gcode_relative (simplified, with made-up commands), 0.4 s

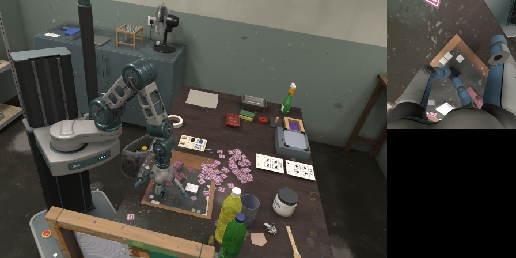R 389 266 40, 1 0 -100, -65 76 0, 12, tips 0 -16 158, 111 0 148, 0 15 158, -112 0 148. Camera 1109 -253 1006, -61 56 -57, 61 78 12

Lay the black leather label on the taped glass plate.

G91 G1 X-2.6 Y-8.2 Z-13.1 A-0.1 B0.5 C0.5 S0.0
